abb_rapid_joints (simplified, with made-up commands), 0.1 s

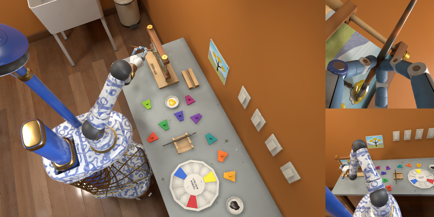R joints -24 46 28 126 1 -73 -26, 472 444 1008, 71 70 -10, 0 15 99, 4, tips 0 -13 145, 5 6 143, -5 7 142. Torso joints 555. Base. Camera 310 -584 2285, 9 42 -90, 93 -36 -8
MoveAbsJ [-23.6,46.1,28.2,125.9,1.4,-72.5,-26.3], v10, fine, tool0;
g_MoveTo 4.2;
Set_thumb [0.0,-13.5,145.2];
Set_index [5.5,6.4,142.6];
Set_middle [-5.1,6.6,142.4];
Set_torso [555.2];
Set_base [0.0,0.0,0.0];

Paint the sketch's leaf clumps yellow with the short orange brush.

MoveAbsJ [-23.9,46.6,28.1,125.5,1.4,-72.6,-26.4], v20, fine, tool0;
g_MoveTo 5.9;
Set_thumb [0.0,5.6,133.9];
Set_index [-11.3,-6.5,127.9];
Set_middle [11.4,-6.8,128.7];
